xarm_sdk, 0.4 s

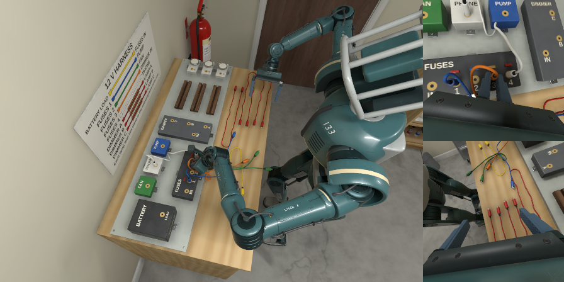R 306 -274 150, 4 62 -79, 100 -9 -2, 110. L 548 96 65, 51 -18 -84, -34 -94 0, 13. Base. Camera 386 553 1019, 10 -52 -85, -98 -21 1
right.set_servo_cartesian([305.6, -274.3, 150.0, -178.4, -38.2, 84.1])
right.set_gripper_position(850)
left.set_servo_cartesian([547.8, 96.2, 64.8, -179.9, -32.7, -20.0])
left.set_gripper_position(97)
base.move(0.0, 0.0, 0.0)

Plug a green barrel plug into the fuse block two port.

right.set_servo_cartesian([305.3, -274.3, 149.9, -178.5, -38.2, 84.2])
left.set_servo_cartesian([545.9, 97.0, 66.2, -179.9, -32.7, -20.0])
left.set_gripper_position(198)
base.move(0.1, 0.0, 0.0)
